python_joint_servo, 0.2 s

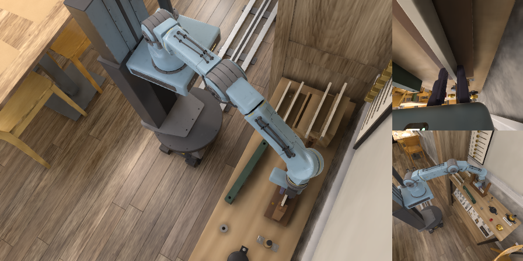R joints 25 68 8 50 -47 70 63, 707 -311 912, 0 -29 -96, 100 0 0, 19. Torso joints 578. Base. Camera 682 -569 2021, -30 27 -91, 87 48 -15
arm.servo_j([0.428, 1.184, 0.147, 0.864, -0.821, 1.220, 1.094])
arm.gripper.move(0.019)
torso.move(0.578)
base.move(0.000, 0.000, 0.000)

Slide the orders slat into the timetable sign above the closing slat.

arm.servo_j([0.425, 1.153, 0.142, 0.853, -0.818, 1.266, 1.060])
